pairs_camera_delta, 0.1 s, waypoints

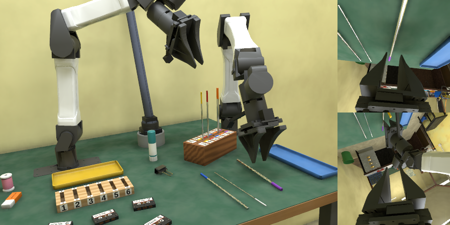R 77 -137 812, 66 67 -35, 73 -44 53, 26. L 237 120 781, 19 97 -18, 95 -13 28, 30. Camera 1137, -6 -97 -23

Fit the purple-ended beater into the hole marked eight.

R: position x=-1 y=-6 z=-63 rotation rx=+7.4 ry=+6.2 rz=-2.3 grip=+3 | L: position x=-1 y=+0 z=-1 rotation rx=+0.0 ry=+0.1 rz=-0.2
